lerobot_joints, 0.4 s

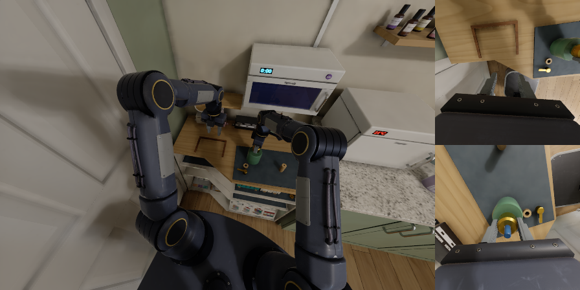R joints -26 67 -11 60 -10 61 121, 585 6 129, 0 0 -100, -100 8 0, 41. L joints -7 34 -10 85 -17 62 7, 521 239 233, 0 0 -100, 0 -100 0, 46. Torso joints 521. Base. Camera 43 29 788, 57 23 -79, 37 -93 0
{"right_j1.pos": -26.3, "right_j2.pos": 66.8, "right_j3.pos": -10.7, "right_j4.pos": 60.2, "right_j5.pos": -10.2, "right_j6.pos": 61.0, "right_j7.pos": 121.3, "right_grip.pos": 37, "left_j1.pos": -7.5, "left_j2.pos": 33.8, "left_j3.pos": -9.6, "left_j4.pos": 85.4, "left_j5.pos": -16.6, "left_j6.pos": 62.1, "left_j7.pos": 7.4, "left_grip.pos": 42, "t1.pos": 520.6, "forward.pos": 0.0, "left.pos": 0.0, "turn_left.pos": 0.0}

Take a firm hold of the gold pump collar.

{"right_j1.pos": -30.7, "right_j2.pos": 68.4, "right_j3.pos": -20.7, "right_j4.pos": 59.9, "right_j5.pos": 0.5, "right_j6.pos": 60.8, "right_j7.pos": 160.7, "right_grip.pos": 1, "left_j1.pos": -7.5, "left_j2.pos": 33.8, "left_j3.pos": -9.6, "left_j4.pos": 85.4, "left_j5.pos": -16.6, "left_j6.pos": 62.2, "left_j7.pos": 7.4, "left_grip.pos": 42, "t1.pos": 520.4, "forward.pos": 0.2, "left.pos": 0.0, "turn_left.pos": 0.0}
